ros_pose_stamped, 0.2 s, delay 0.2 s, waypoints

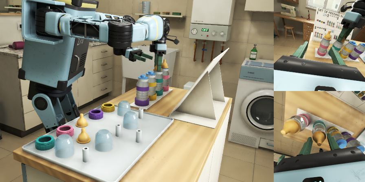R 502 -63 154, 1 -1 -100, 25 -97 1, 50. L 436 117 161, 89 -42 -18, -43 -90 -1, 74. Base. Camera 509 -1300 416, -8 95 -31, 99 10 5
right_pose: {position: {x: 0.5016, y: -0.0626, z: 0.1537}, orientation: {x: 0.992, y: 0.124, z: 0.003, w: 0.004}}
right_gripper: {position: 0.0496}
left_pose: {position: {x: 0.4365, y: 0.1167, z: 0.1615}, orientation: {x: 0.749, y: -0.171, z: 0.625, w: 0.139}}
left_gripper: {position: 0.0740}
base: {forward: 0.0000, left: 0.0000, turn_left: 0.000}

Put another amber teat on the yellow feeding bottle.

right_pose: {position: {x: 0.4974, y: -0.0712, z: 0.1969}, orientation: {x: 0.992, y: 0.123, z: -0.004, w: 0.006}}
left_pose: {position: {x: 0.4367, y: 0.1167, z: 0.1614}, orientation: {x: 0.749, y: -0.168, z: 0.625, w: 0.142}}
base: {forward: 0.0002, left: 0.0002, turn_left: 0.000}
